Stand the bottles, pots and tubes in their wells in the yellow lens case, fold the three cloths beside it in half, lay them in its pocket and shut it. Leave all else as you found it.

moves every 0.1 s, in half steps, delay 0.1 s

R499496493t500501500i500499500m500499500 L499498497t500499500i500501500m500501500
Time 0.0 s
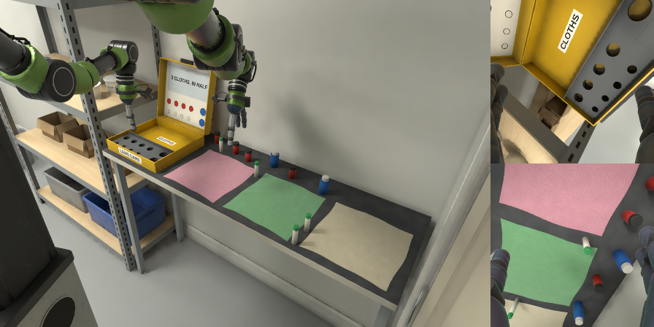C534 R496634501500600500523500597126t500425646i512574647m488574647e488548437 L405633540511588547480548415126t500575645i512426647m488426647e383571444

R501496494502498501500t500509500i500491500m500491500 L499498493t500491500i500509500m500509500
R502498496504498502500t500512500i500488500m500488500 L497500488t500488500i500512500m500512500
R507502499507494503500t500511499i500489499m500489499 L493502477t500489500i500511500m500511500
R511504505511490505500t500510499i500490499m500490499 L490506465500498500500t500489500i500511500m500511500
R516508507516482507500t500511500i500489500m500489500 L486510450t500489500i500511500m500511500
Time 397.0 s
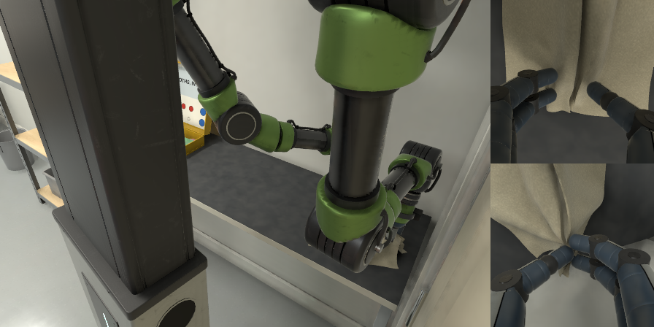C534 R604659411521593530554463575000t500493642i512506644m488506645e543594344 L576670433519598498442509419030t500524646i512477647m488477647e498584425

L502516496
L499516497497500503500
L498516499
L498514499497500501500
L498512499
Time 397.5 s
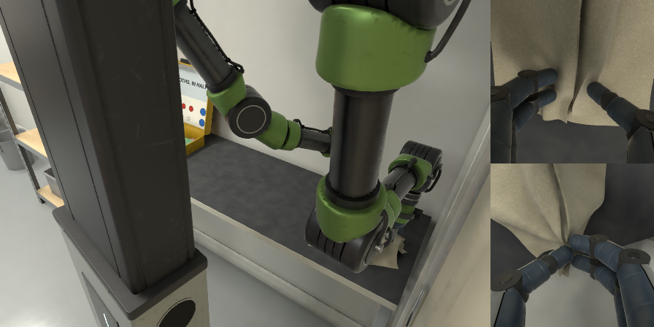C534 R604659411521593530554463575000t500493642i512506644m488506645e543594344 L577674432517598494442505419030t500524646i512477647m488477647e503581427

L498510499
L498506499
L498504499499500502500
hold
hold
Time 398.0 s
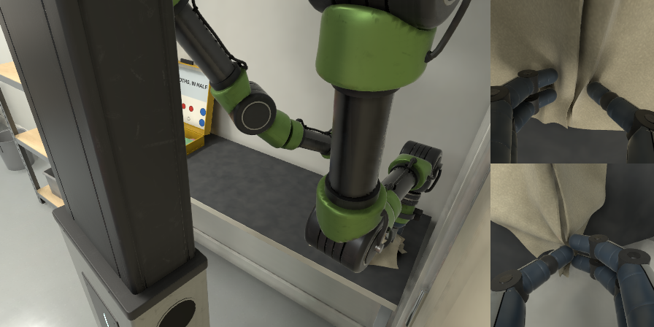C534 R604659411521593530554463575000t500493642i512506644m488506645e543594344 L577676432516598493442504419030t500524646i512477647m488477647e506579428

hold
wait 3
Lt500495500i500505500m500506500
L496500498
Lt500495500i500505500m500506500
Lt500495500i500505500m500506500
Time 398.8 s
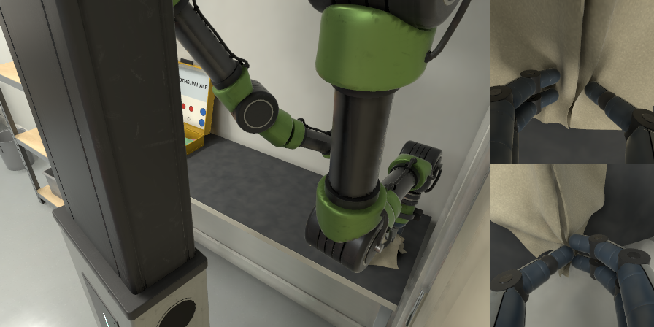C534 R604659411521593530554463575000t500493642i512506644m488506645e543594344 L577676432516598493442503419023t500520646i512480647m488480647e506578428

Lt500495500i500505500m500507500
Lt500495500i500505500m500507499
Lt500495500i500506500m500508499
Lt500495500i500506500m500508499
Lt500494500i500506500m500507499
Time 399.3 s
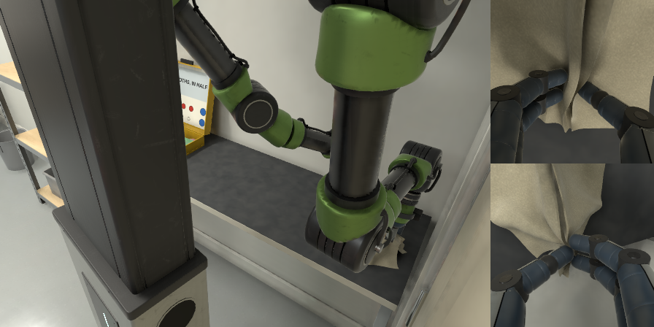C534 R604659411521593530554463575000t500493642i512506644m488506645e543594344 L577676432516598493442504419010t500513646i512487647m488485647e506578428

Lt500494500i500506500m500507499
Lt500494499i500506499m500507499
Lt500494499i500507499m500506499
Lt500494499i500507499m500507499
Lt500498499
Li500503499m500508499
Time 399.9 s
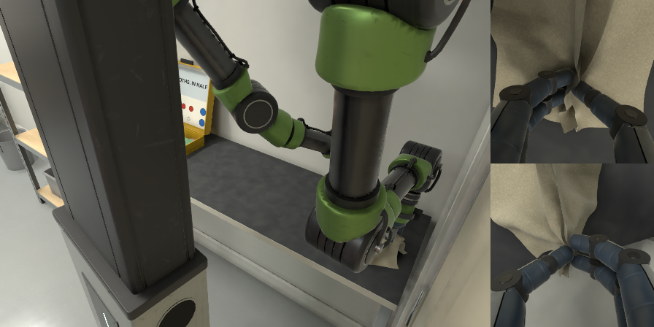C534 R604659411521593530554463575000t500493642i512506644m488506645e543594344 L577676432516598493442504419000t500508647i512494648m488490648e506578428

Rt500509497 Li500502498
Lm500509498
Ri500494497 L495504498i500504498m500505498
Rt500509496i500493497m500490496 Lt500491496i500509497m500509496
Lt500485493i500514495m500513494
Lt500481490i500516492m500516492
Ri500492497 Li500516492
Lm500515493
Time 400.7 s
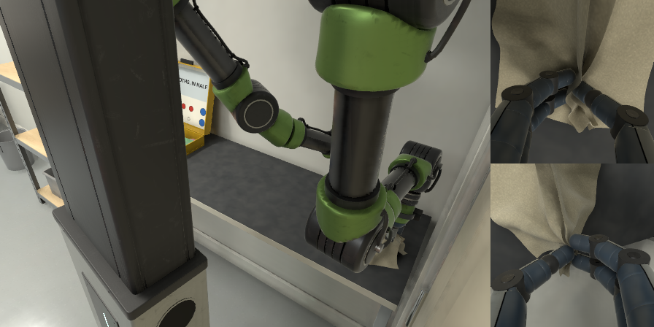C534 R604659411521593530554463575000t500493643i512506645m488506645e543594344 L577676432516598493442503419000t500508646i512495648m488493647e507578428

L495502498t500482491
hold
hold
L493504497
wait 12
R498498499501500498500 L493502497500500500500
R498496499 L493500497501500498500
R496494500503500499500 L493496497502500496500
R496492500 L494492499502500496500
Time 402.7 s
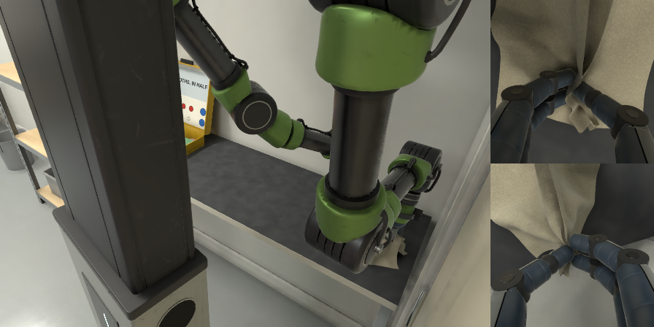C534 R604659411522593531554462575000t500493643i512506645m488506645e543594344 L577676432516598493442504419000t500508646i512495648m488493647e506579428

R495492502504500500500 L496488500504500495500
R495490502506500501500 L495484502505500494500t500484493i500514494m500513495
R495488502507500499500 L495480502506500492500t500489495i500510496m500509497
R495486502507500499500t500510496 L494476504507500490500t500491496i500509496m500508497
R492484503507498499500 L492474503509498489500
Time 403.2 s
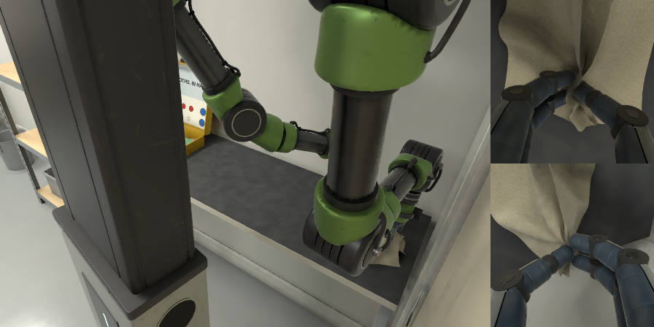C534 R604657412522592534554460574000t500493643i512506645m488506645e542594343 L576674432520598496442509419000t500508646i512495648m488493647e500583426

R490482502509498500500 L489474504511498490500
R488480503511498501500t500510495i500492496 L488470503512498488500
R488478503510498502500m500489495 L487468505512498488500
R489476504510498502500 L484466506513498486500
R488476503510498502500 L484466506513498486500
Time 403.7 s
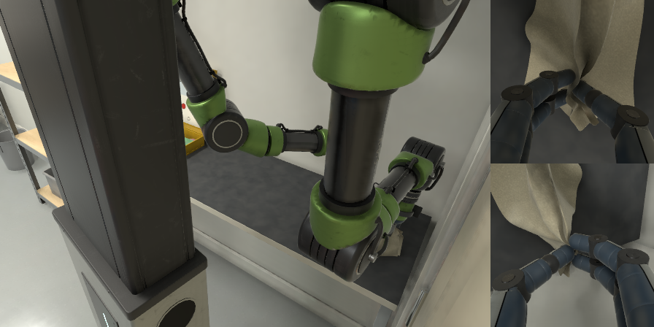C534 R602653413521589540554455572000t500493643i512506645m488506645e540595341 L575668433528596504444520419000t500508646i512495648m488493647e490588422

R486476502511500501500 L482464505513498486500
R485476504511500501500 L482464505514498489500
R485476504511500501500 L482462505514500489500
R485476504511498501500 L482460505514498489500
R484476501508498501500 L482458505513498491500
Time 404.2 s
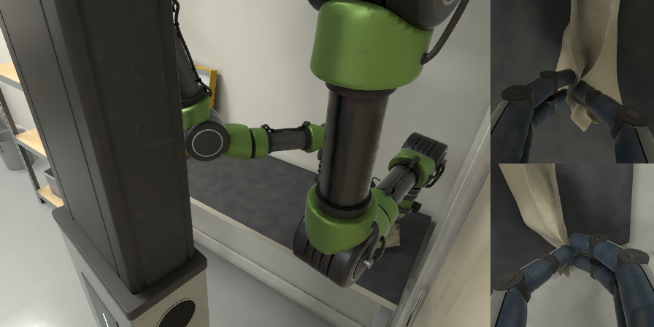C534 R599648414520586547554450568000t500493643i512506645m488506645e537595338 L572660435537592514448533422000t500508646i512495648m488493647e478592418

R482476501508498501500 L482456505513498491500
R481476502506500501500 L482456505513498491500
R481476502507500499500 L480456504513498491500
R481478502 L479456503512498492500
R481478502504498500500 L478456505512498492500
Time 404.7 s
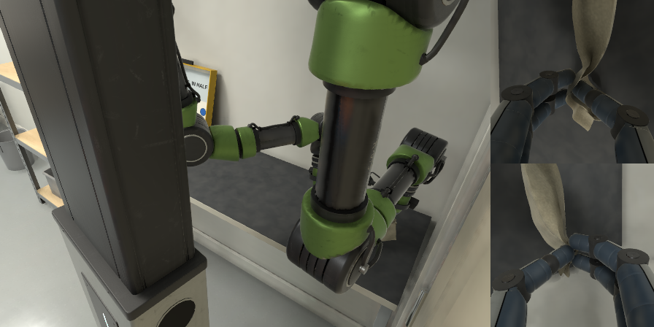C534 R596644414520584551553447566000t500493643i512506645m488506645e535595336 L569652436542588522451542424000t500508646i512495648m488493647e471594416

R481480502504498500500 L476458504512498492500
R484482501 L474458504512498492500
R485484500504500500500 L473460501510498493500
R487484500 L475462502510500493500
R487486500504500500500 L476466500507500494500
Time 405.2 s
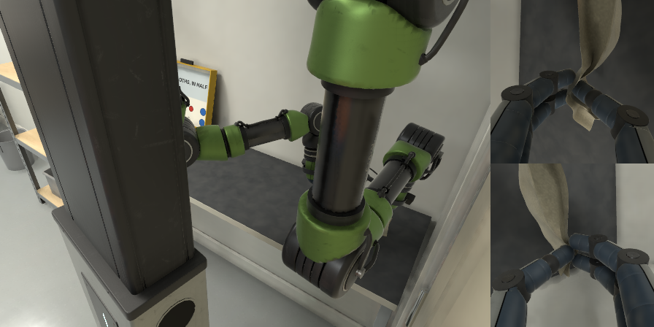C534 R593640415519582553553446565000t500493643i512506645m488506645e533595334 L564644437546584529454550427000t500508646i512495648m488493647e464595414

R489490499 L478470499507500494500
R491492500 L482476501506498496500
R494492499 L487482500
L491486500503500497500
hold
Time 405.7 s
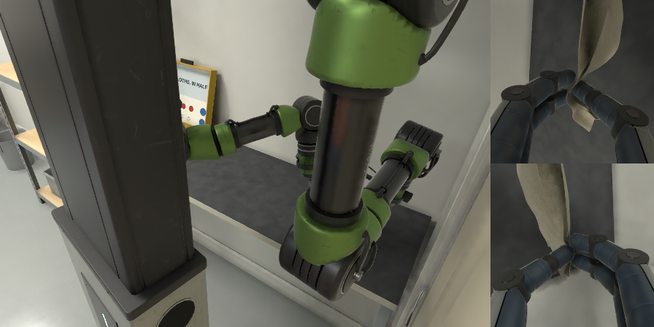C534 R592638415519582554553445564000t500493643i512506645m488506645e532595333 L561638438548581533456555429000t500508646i512495648m488493647e458595413

L496496498
hold
hold
hold
hold
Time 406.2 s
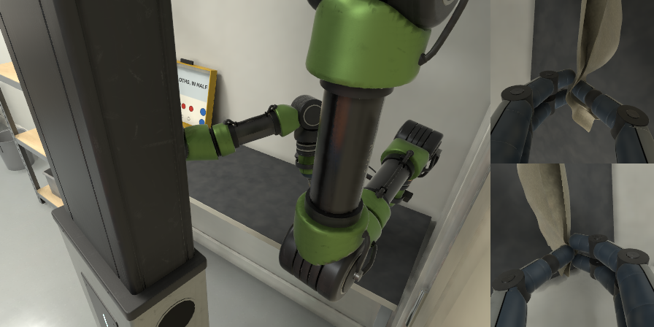C534 R591638415519582554553445564000t500493643i512506645m488506645e532595333 L560638437549581533456556429000t500508646i512495648m488493647e457595412

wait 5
R494498499 L494498499
R489498499 L491498500
R479496502501502498500 L481496502
R472496503503502499500 L474496504
R462494502503504499500 L465496504503502499500
R453494503 L457494507
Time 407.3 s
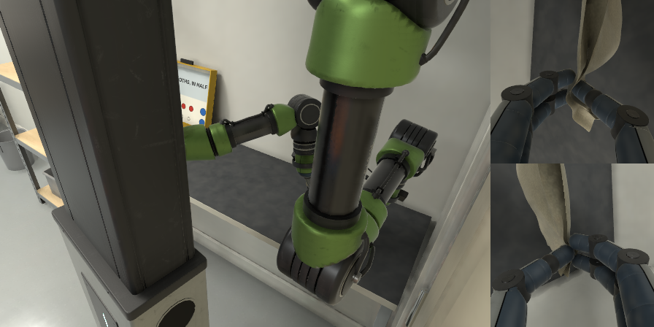C534 R589638415520581555553444564000t500493643i512506645m488506645e531595332 L558637438549581533456556430000t500508646i512495648m488493647e456595412

R446492504503504499500 L450494508503504499500
R440492506503504499500 L445492510503504499500
R437492504503504499500 L440492510503504499500
R434492505503504497500 L439492509504504500500
R435492503503504497500 L438492511504504500500
